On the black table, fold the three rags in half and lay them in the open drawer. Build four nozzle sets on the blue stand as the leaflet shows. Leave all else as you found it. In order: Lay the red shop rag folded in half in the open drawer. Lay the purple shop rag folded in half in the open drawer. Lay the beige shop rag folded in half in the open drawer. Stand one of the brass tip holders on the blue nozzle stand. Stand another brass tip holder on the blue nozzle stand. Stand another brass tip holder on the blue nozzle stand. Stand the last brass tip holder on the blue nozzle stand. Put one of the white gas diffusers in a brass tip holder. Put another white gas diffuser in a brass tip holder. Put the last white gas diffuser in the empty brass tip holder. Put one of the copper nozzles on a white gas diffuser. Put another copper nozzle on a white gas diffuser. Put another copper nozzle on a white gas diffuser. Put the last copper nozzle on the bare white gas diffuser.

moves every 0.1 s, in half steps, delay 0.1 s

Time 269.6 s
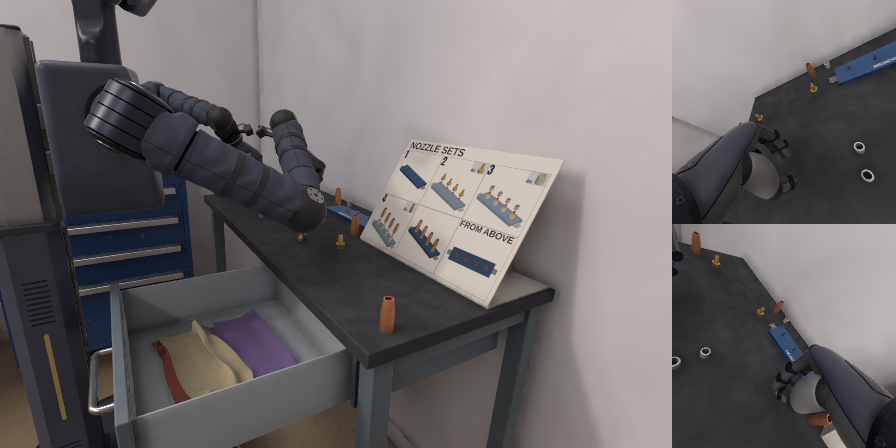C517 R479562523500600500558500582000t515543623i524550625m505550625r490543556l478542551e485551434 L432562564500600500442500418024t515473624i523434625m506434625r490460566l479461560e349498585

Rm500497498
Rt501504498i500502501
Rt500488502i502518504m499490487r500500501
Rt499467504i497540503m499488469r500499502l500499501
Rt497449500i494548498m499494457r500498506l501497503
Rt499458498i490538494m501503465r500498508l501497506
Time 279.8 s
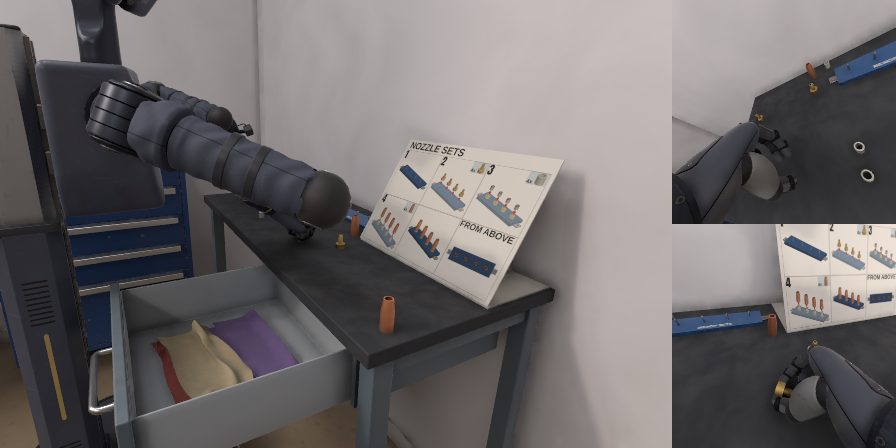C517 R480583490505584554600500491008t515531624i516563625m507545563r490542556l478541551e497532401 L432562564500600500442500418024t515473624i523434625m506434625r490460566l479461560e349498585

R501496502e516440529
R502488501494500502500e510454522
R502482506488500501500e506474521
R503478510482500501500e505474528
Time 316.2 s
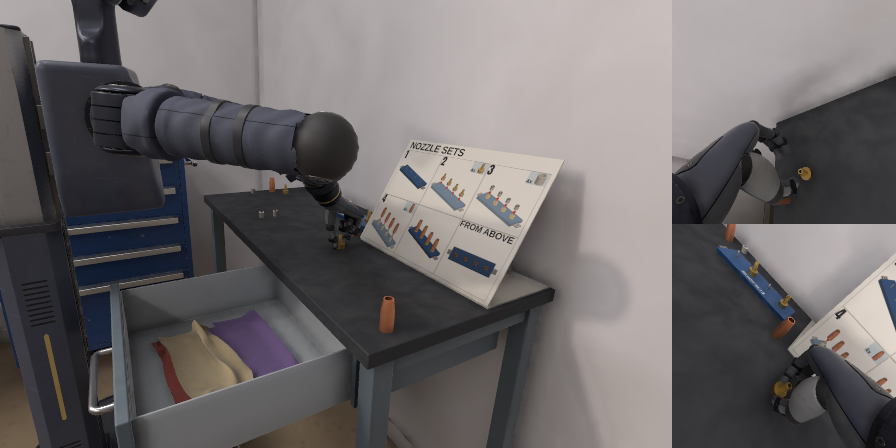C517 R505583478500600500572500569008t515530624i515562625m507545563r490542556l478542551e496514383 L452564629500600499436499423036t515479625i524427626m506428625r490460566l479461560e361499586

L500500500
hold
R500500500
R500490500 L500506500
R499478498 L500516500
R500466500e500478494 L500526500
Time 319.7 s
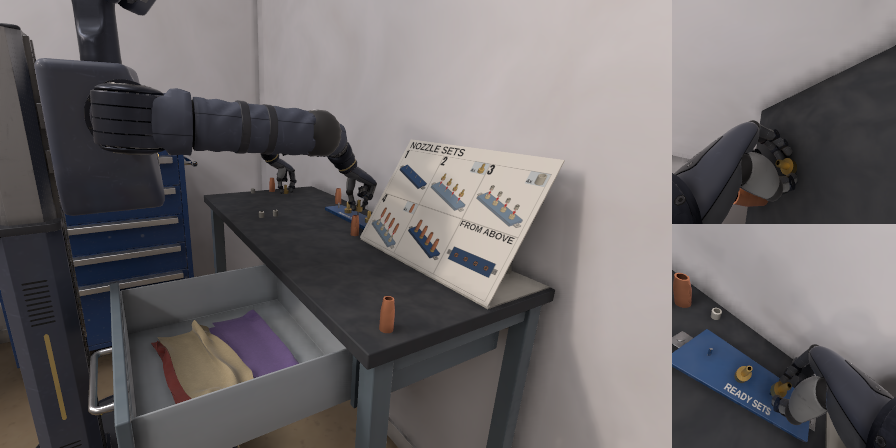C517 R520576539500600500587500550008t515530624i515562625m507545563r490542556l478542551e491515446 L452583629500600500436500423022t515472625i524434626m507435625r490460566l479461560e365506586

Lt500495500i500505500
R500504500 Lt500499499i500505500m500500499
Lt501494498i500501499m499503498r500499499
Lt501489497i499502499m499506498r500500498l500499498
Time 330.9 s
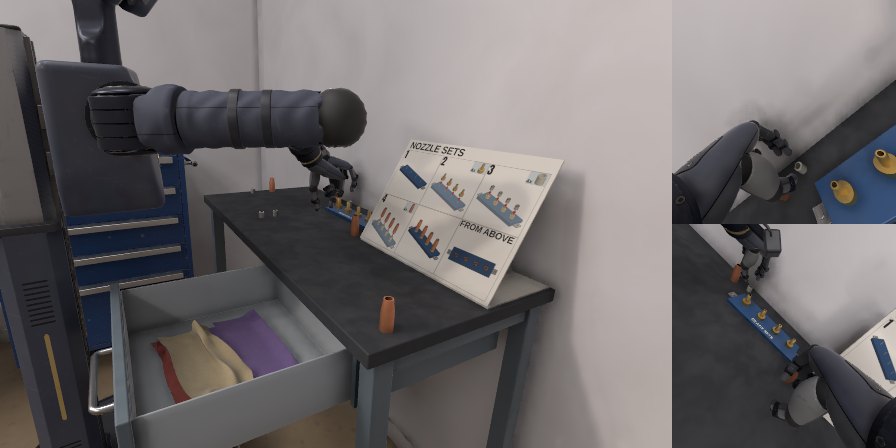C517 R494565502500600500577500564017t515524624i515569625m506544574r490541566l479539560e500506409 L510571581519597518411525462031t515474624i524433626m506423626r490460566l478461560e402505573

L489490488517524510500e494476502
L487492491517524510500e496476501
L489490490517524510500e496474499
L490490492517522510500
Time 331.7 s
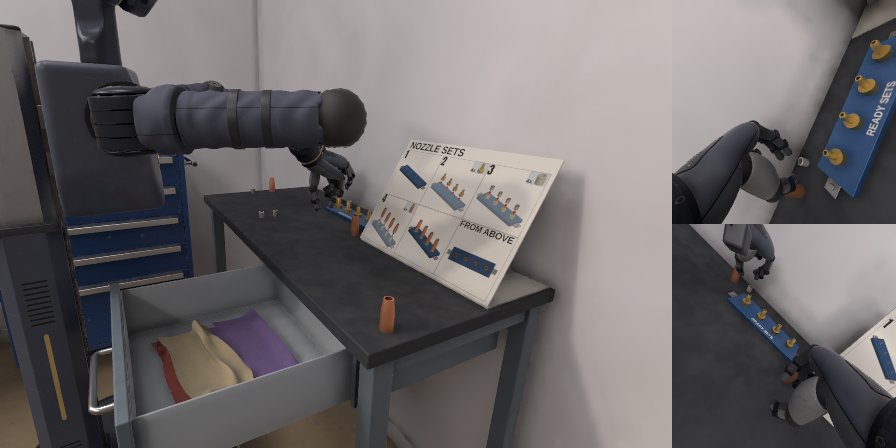C517 R494565502500600500577500564017t515524624i515569625m506544574r490541566l479539560e500506409 L506567578516592535401517499027t515474624i524433626m506431626r490460566l478461560e401496573

hold
L499498498
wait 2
L500500500i500499500
Lt500504501i500494501m500504497
Lt500515502i498482502m499517486
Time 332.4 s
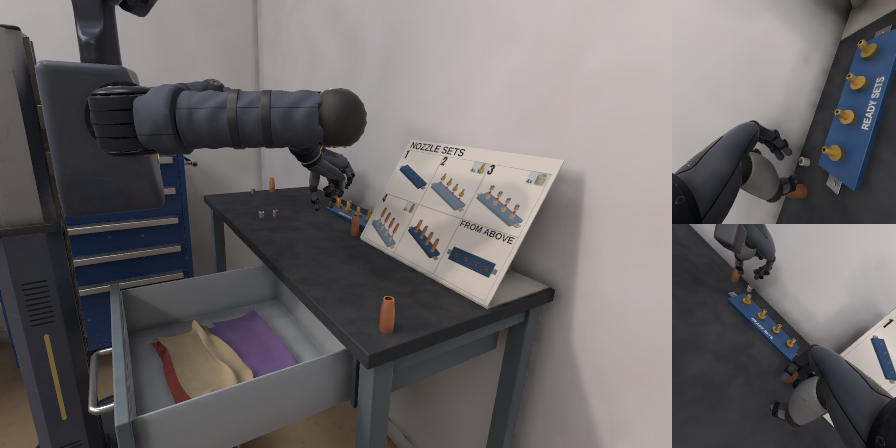C517 R494565502500600500577500564017t515524624i515569625m506544574r490541566l479539560e500506409 L506566578516592537401516503027t515474624i524432626m506431626r490460566l478461560e401495573

Lt500528501i497470500m499524468
Lt500532498i494471497m500519458
Lt500524496i494479496m501508465
Li495490497m501502483
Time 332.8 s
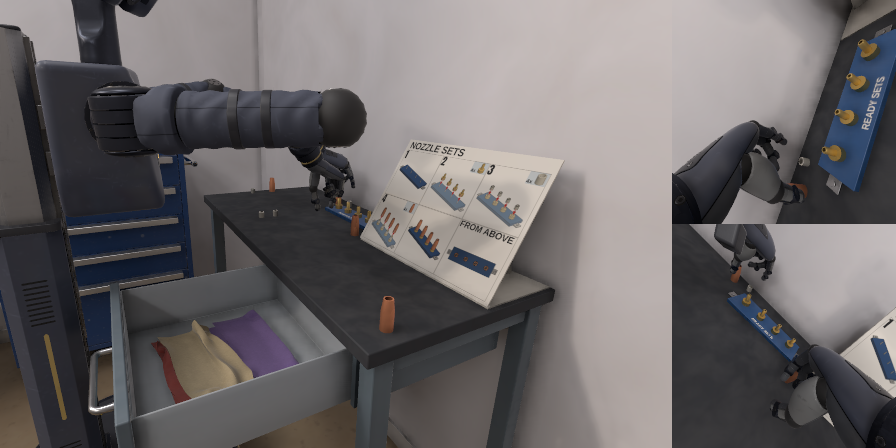C517 R494565502500600500577500564017t515524624i515569625m506544574r490541566l479539560e500506409 L506566578516592537401516503065t515507624i518398625m506457582r490460566l478461560e401495573

Lm500501494
Lm500500497
Lt500501500
Lt500487502i499513502
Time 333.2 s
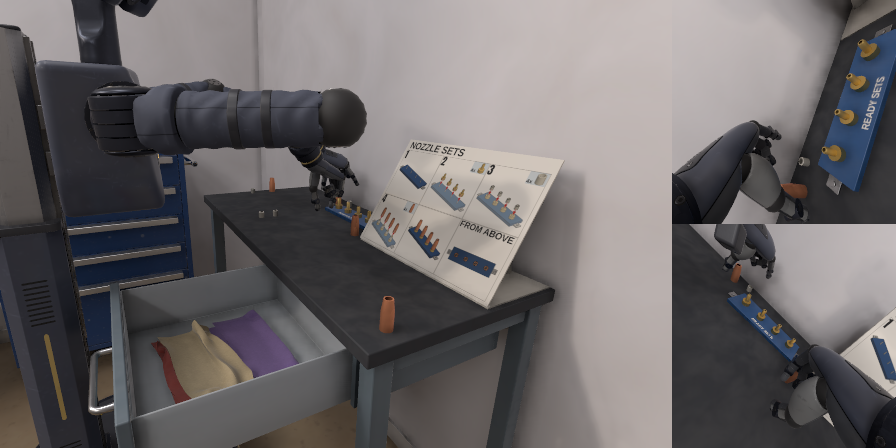C517 R494565502500600500577500564017t515524624i515569625m506544574r490541566l479539560e500506409 L506566578516592537401516503072t515512623i516394624m506457575r490460566l478461560e401495573

L502500501t500482502i499518502
L503500503i500516501
L503500503t500489500i500511500
L505502503t500489500i500511500
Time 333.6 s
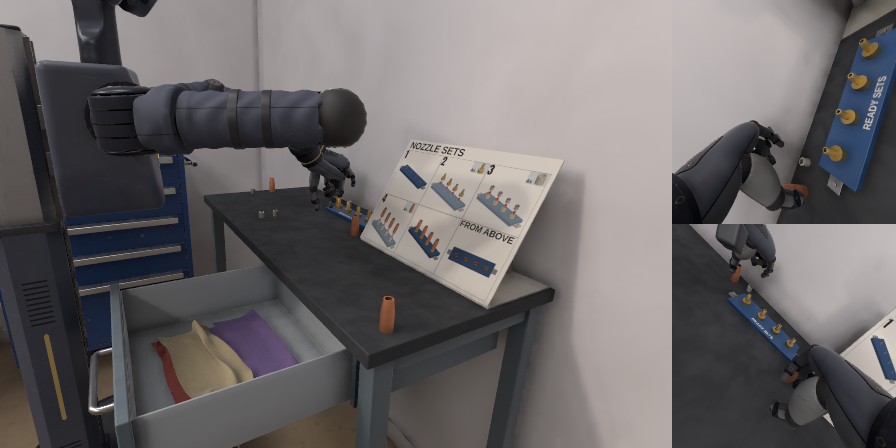C517 R494565502500600500577500564017t515524624i515569625m506544574r490541566l479539560e500506409 L506567579516592537401516503044t515494625i515413625m506457574r490460566l478461560e401495573

Lt500487500i500512500
L505502503t500489500i500512500
L505500503t500491500i500512500
L505502503t500491500i500505500
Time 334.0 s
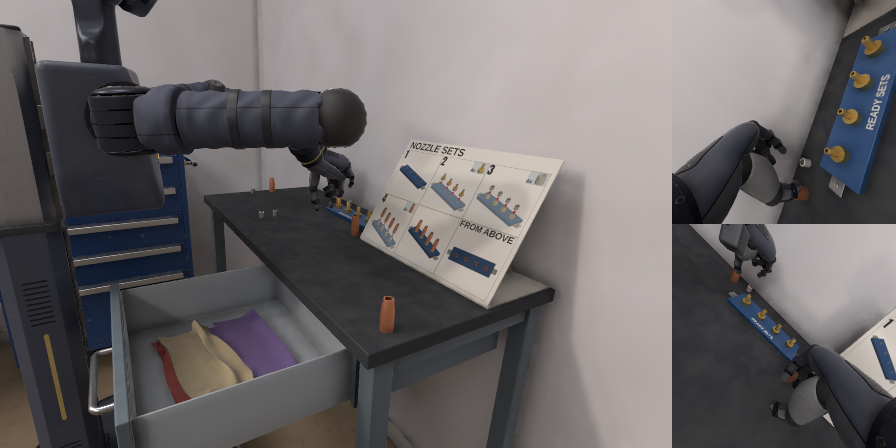C517 R494565502500600500577500564017t515524624i515569625m506544574r490541566l479539560e500506409 L507567579516592537401516503024t515481625i515428626m506457574r490460566l478461560e402496572

L505502503t500492500i500506500
L505502503t500498499i500505499
L503502503t500499500i500502500
L503504503t500497499i500503499
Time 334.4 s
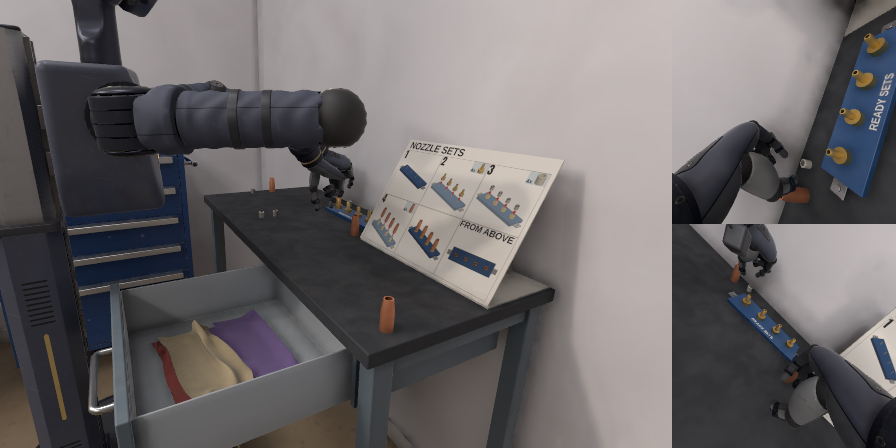C517 R494565502500600500577500564017t515524624i515569625m506544574r490541566l479539560e500506409 L508568580516592537401516503015t515475624i515433625m506457574r490460566l478461560e403497572

L505504505t500499500i499500500
L505506505t500497499i500503499
L505506505t500499500i500500501
L505504503t500497500i500503500m500500499r500500499
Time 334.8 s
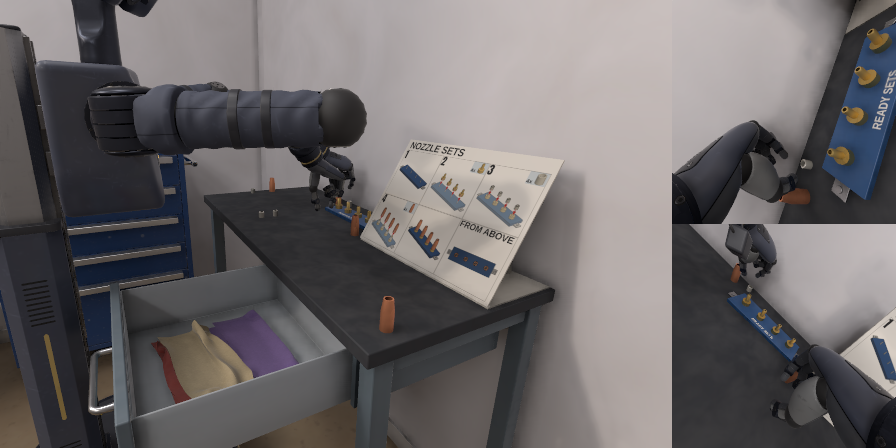C517 R494565502500600500577500564017t515524624i515569625m506544574r490541566l479539560e500506409 L509569581516592537401516503012t515472624i515435625m506457574r490460566l478461560e404498571

L505504503t501493498i501507498m500500497r500500497l501499498
L505504505t500501501i500499500m500499500r501500500l501500500
L505504505t500503501m500500501r500500501
L505506505i499495501
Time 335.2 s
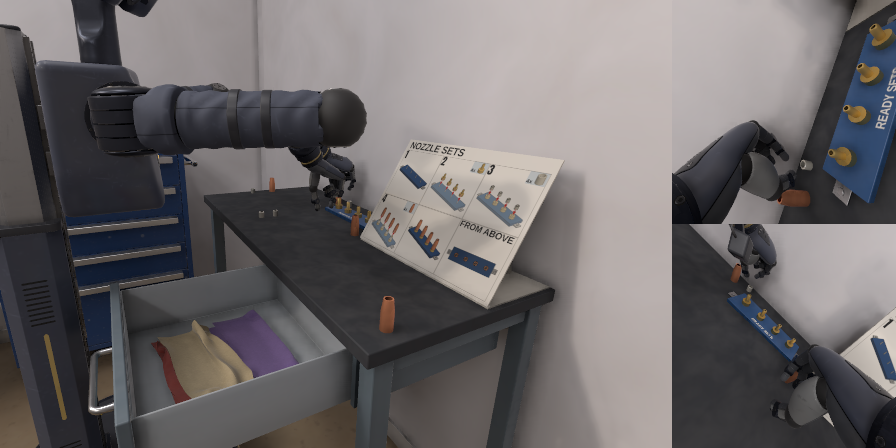C517 R494565502500600500577500564017t515524624i515569625m506544574r490541566l479539560e500506409 L511570582516592537401516503012t515472624i515434625m506456574r490460566l479461559e405499570

L505506505
L505506505
L505506503
L505508505
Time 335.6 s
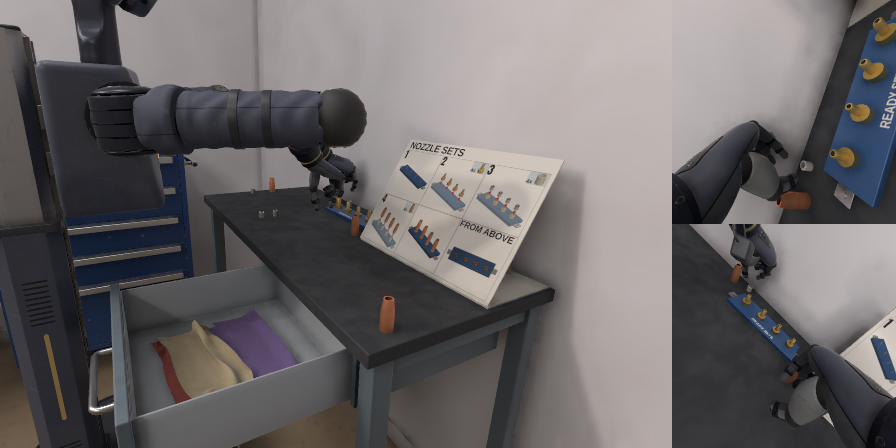C517 R494565502500600500577500564017t515524624i515569625m506544574r490541566l479539560e500506409 L512571583516592537401516503013t515473625i515434625m506457574r490460566l479461560e406500570

L507508504
L507510504
L507512504
L507514504
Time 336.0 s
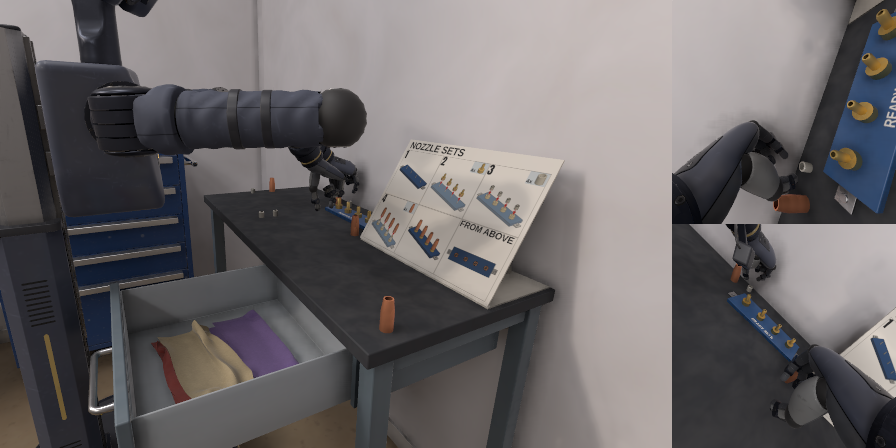C517 R494565502500600500577500564017t515524624i515569625m506544574r490541566l479539560e500506409 L514574584516592537401516503013t515473625i515434625m506457574r490460566l479461560e408502569

L506514507e506520498
L505512505e504518499
L503508503e502512499
hold
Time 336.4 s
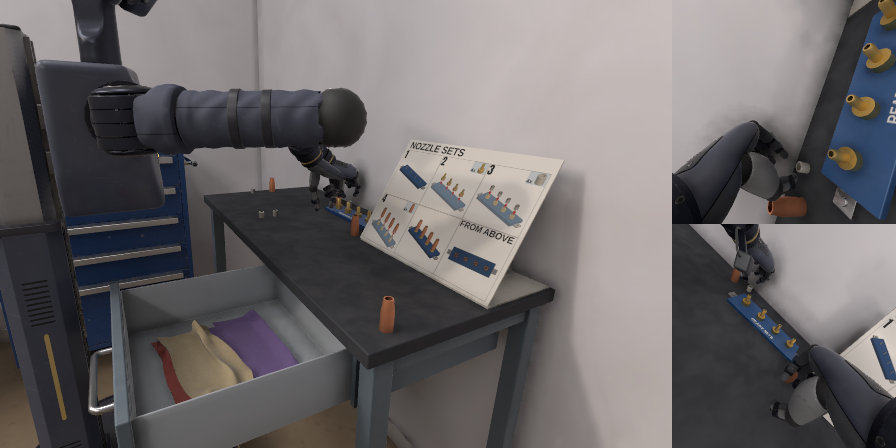C517 R494565502500600500577500564017t515524624i515569625m506544574r490541566l479539560e500506409 L515576584516592537401516503013t515473625i515434625m506457574r490460566l479461560e409505568

hold
L498504501
L498510501
L500516500
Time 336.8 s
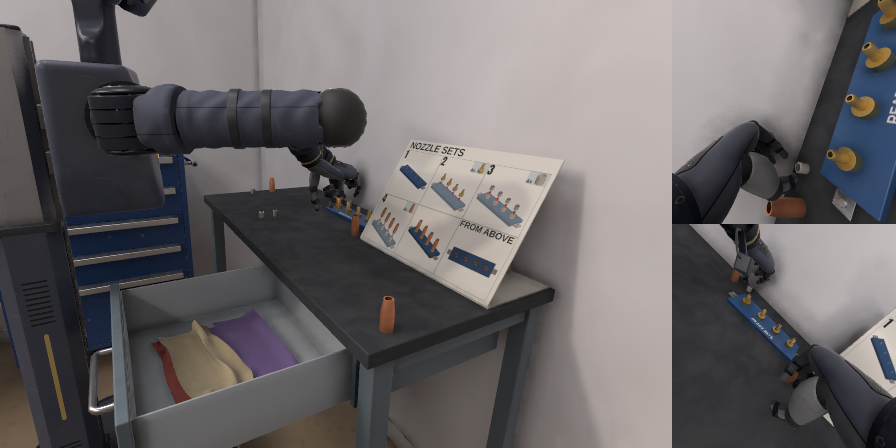C517 R494565502500600500577500564017t515524624i515569625m506544574r490541566l479539560e500506409 L514577584516592537401516503013t515473625i515434625m506457574r490460566l479461560e409506568

L500518500
L500520500
L500520500
L500516500
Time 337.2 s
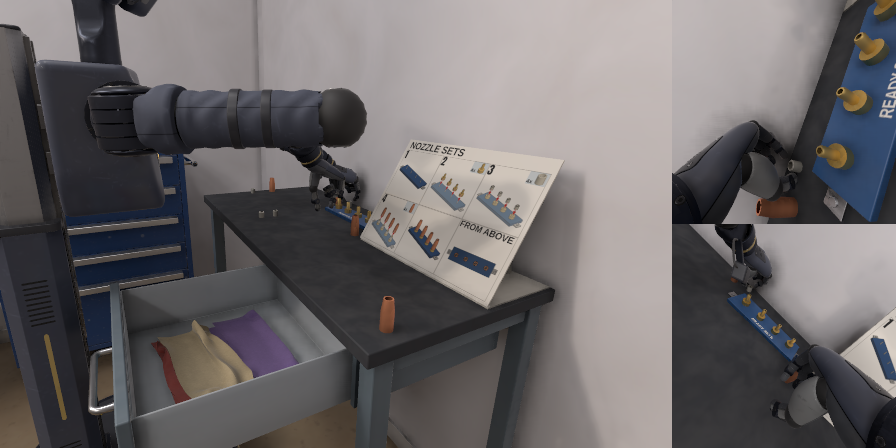C517 R494565502500600500577500564017t515524624i515569625m506544574r490541566l479539560e500506409 L515581584516592537401516503013t515473625i515434625m506457574r490460566l479461560e409509568

L500512500
L500506500
hold
hold
